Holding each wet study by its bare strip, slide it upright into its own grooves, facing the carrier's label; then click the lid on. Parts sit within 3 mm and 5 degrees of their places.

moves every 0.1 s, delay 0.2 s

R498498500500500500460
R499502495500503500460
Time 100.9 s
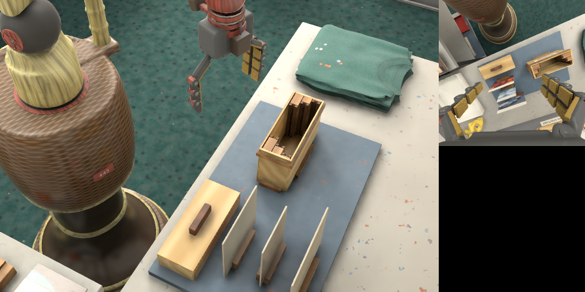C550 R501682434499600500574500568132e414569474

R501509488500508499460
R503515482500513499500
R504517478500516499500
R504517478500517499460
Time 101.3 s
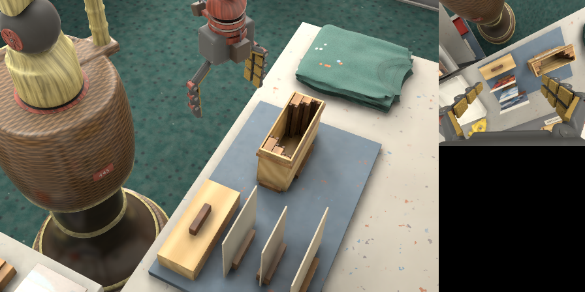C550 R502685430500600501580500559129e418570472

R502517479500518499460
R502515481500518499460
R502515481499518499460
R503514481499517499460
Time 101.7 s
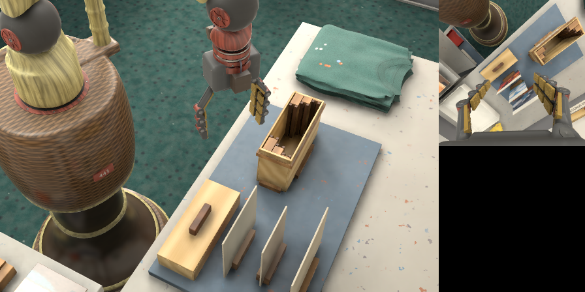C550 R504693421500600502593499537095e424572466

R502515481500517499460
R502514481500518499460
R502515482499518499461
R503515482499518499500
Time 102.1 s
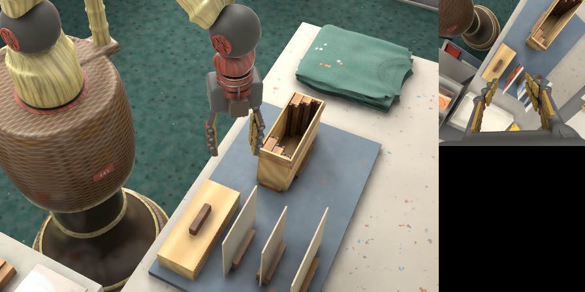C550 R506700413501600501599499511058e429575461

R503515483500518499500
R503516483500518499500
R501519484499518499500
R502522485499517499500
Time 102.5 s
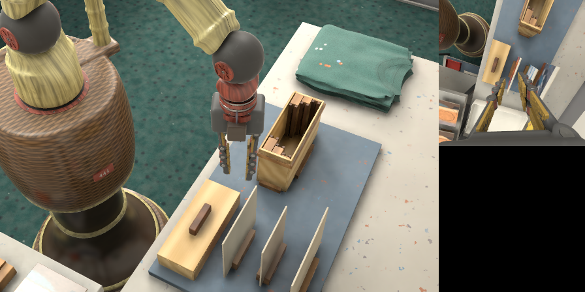C550 R508707406502600501599498485028e434579455

R501524487499517499500
R501524490499516499500
R500522494500513499500
R499514498500508499500
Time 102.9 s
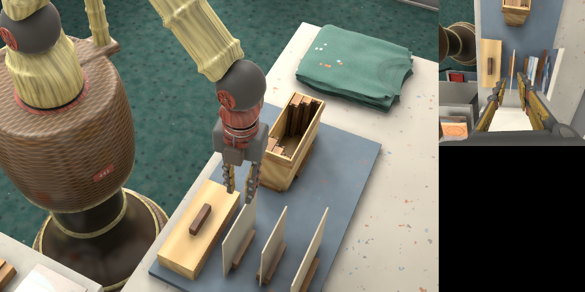C550 R509718400503600499592497461028e440583450

hold
R498499500499501500500
hold
hold
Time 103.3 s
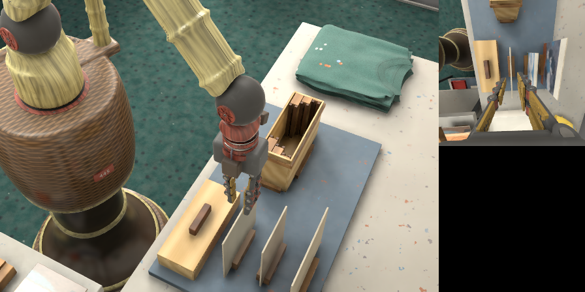C550 R509722399503600499589497454028e441585449

R499498500
hold
hold
R497497501
R497496501
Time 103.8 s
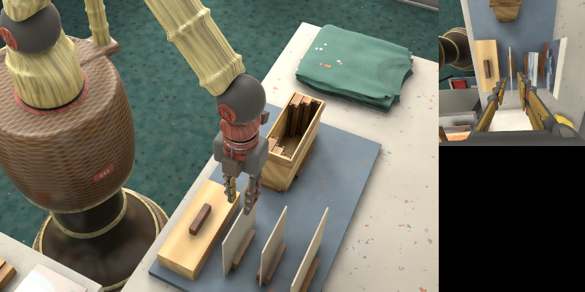C550 R509722399503600498589497454028e441585449

hold
hold
hold
R499506499
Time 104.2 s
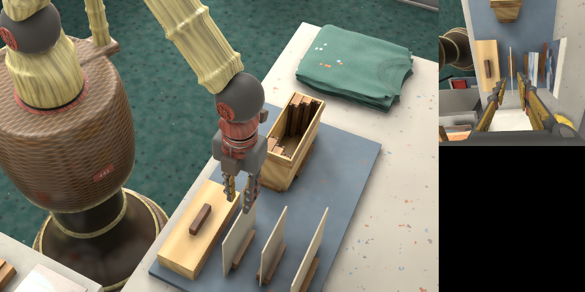C550 R509721399503600498589497454028e441585449

R499514499501499500500
R498522500
R499524499
R499523500
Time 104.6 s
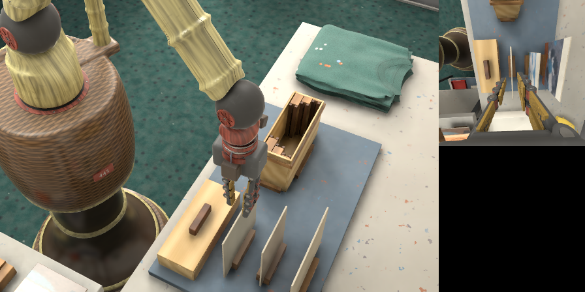C550 R509727399503600499589497455028e444587447

R499520500
R499515500
R499510500
R499503500
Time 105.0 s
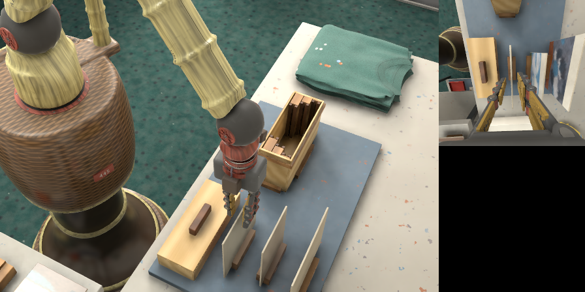C550 R509736399502600499589498455028e448592444

hold
hold
R498498500500500500472
hold
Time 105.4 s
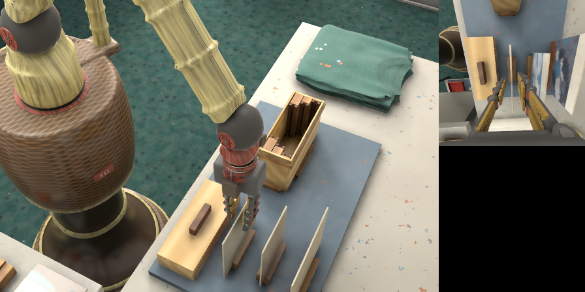C550 R509737399503600499589497455028e448592444

R499499500
hold
hold
hold
hold
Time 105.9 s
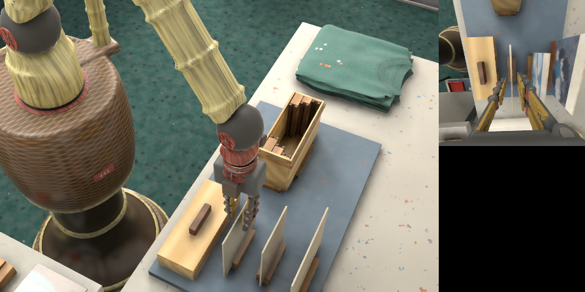C550 R509738399502600499589498455021e448592443

hold
hold
hold
hold
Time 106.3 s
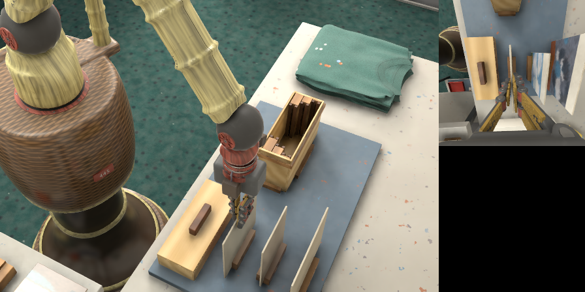C550 R509738399502600499589497455003e448592443

hold
R498497500
R498490500
R498482500
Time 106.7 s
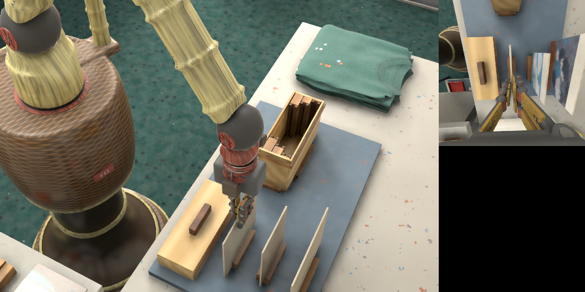C550 R509738399502600499589497455003e448592443

R498473501
R498466501
R498457502
R499450504
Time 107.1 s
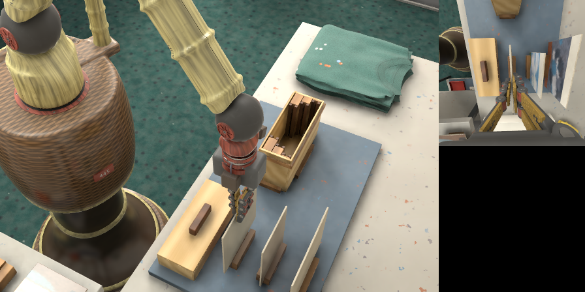C550 R509728399503600499589497455003e444588447

R502447509
R505448516
R510454525501500501500
R515461533
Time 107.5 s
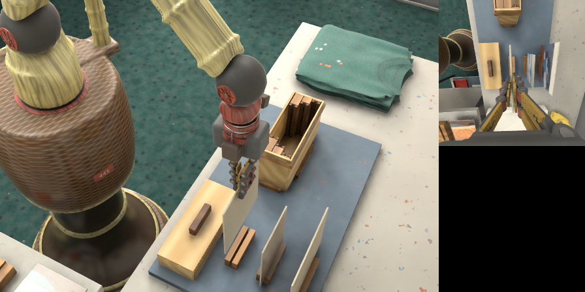C550 R510708403503600499589497455003e436580454

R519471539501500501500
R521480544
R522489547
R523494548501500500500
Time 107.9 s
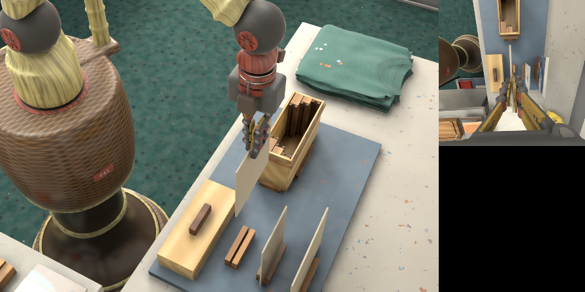C550 R518695418501600499589499455003e434576462

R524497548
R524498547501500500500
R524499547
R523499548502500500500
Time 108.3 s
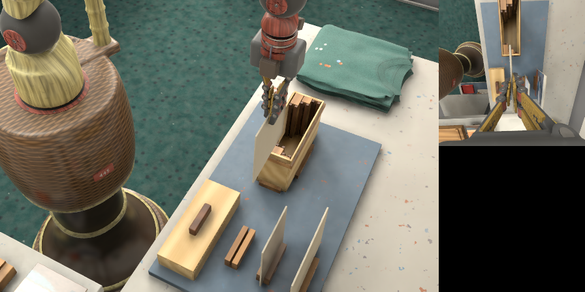C550 R528694438500600499589499455003e438577469

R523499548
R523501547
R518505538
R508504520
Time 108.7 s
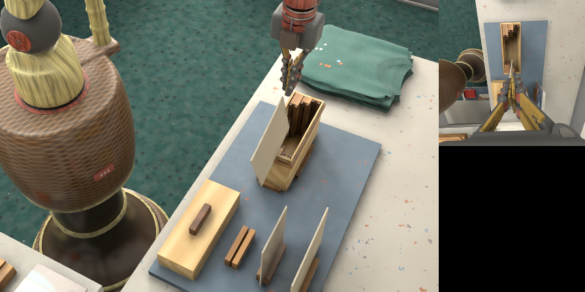C550 R538694458500600500589500455000e444579475

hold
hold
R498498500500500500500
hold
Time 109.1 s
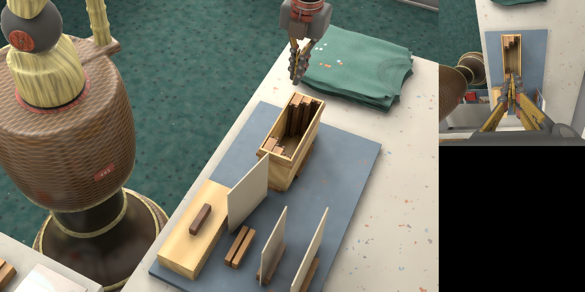C550 R540696463500600500589500455000e446580476

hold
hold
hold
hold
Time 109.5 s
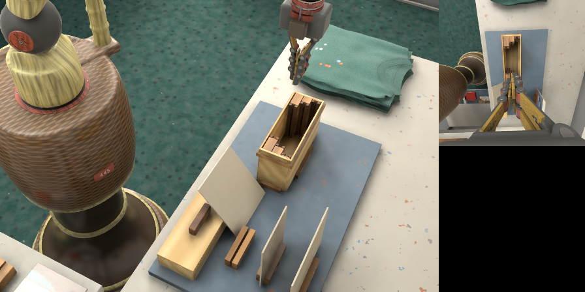C550 R541696464499600500589501455000e446580476

R492507501499491507528
R486517502498482514500
R483524502498475519500
R482524502498471522500
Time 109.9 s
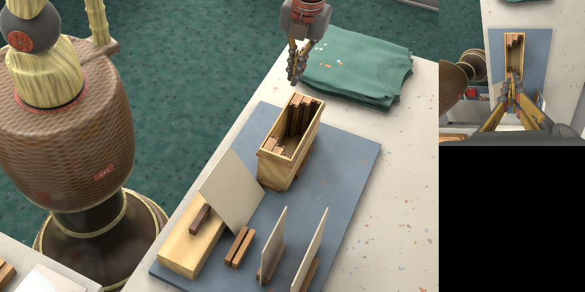C550 R538699464490599498594509466000e451583476

R481523502497469523500
R482521502497469523500
R483519502497470523500
R483519502497470524500
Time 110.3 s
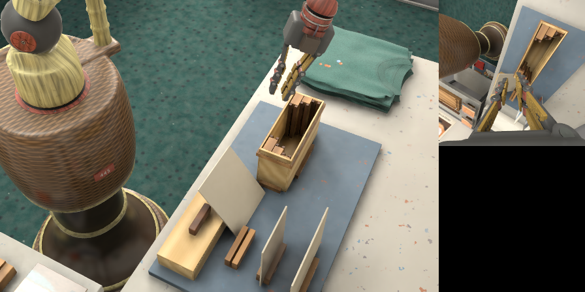C550 R531709464463591484592539507027e465593480

R484519501497470524500
R485519501497470523500
R485519501497470523500
R485518501497470523500
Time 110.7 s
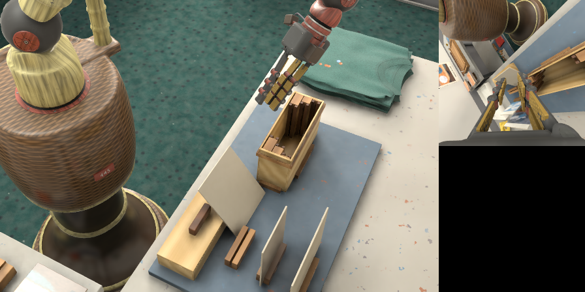C550 R525718465446574460563567539028e477604488

R485518501497469523500
R486518501497469523500
R486519502497470523500
R486520502498470523500
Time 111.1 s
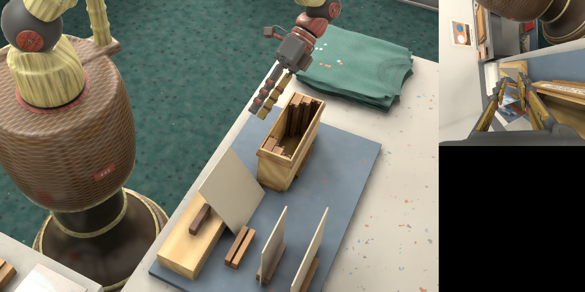C550 R520726465448553433515583554028e482614499

R486520501498470522500
R485521501497470522500
R484523502497469523500
R483524503498471522500
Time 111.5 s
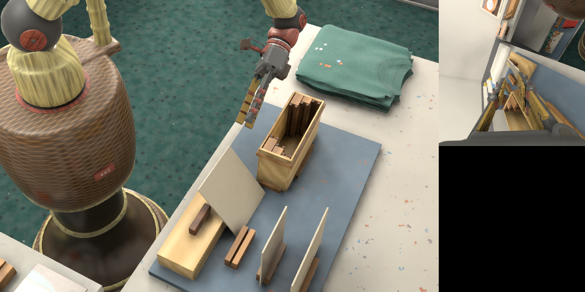C550 R514735466467536413465581546028e483621510

R485522503499477517500
R488518502499485511500
R492510501500493506500
R496503500
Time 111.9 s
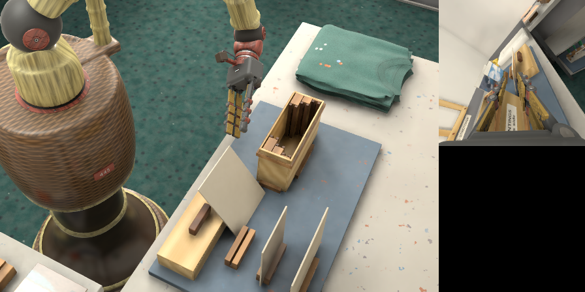C550 R509745466490527404432569526028e481627519

hold
R498498500500500499500
hold
hold
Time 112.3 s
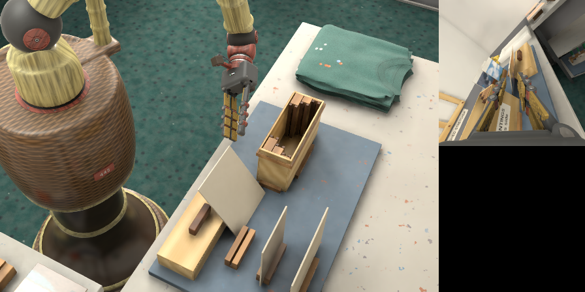C550 R508746466492527404431567525028e481627520

R497488497505508499500
R494478492511516499500
R492470486517524498500
R487470481520529497500
